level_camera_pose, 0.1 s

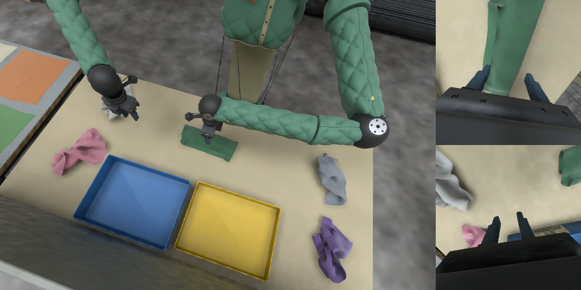R -325 699 424, 1 100 1, 95 -1 -33, 36. L -1 776 387, 0 100 1, 30 -1 95, 74. Base. Camera 847, 3 92 40, 100 -4 0
R419675356501600501595499467036 L500694347500600501530499595074 B500500500

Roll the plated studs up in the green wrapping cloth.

R418675356501600500595500467036 L499694347501600501532499595077
